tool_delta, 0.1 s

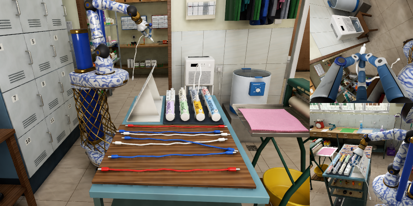R -52 127 1775, 44 75 50, -79 59 -18, 1, tips 0 -9 148, 5 3 146, -8 7 148. Base. Camera 1345, -1 37 93, 100 4 0

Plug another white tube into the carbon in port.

R500500500500500500499t500508496i493496496m510492494 B500501499
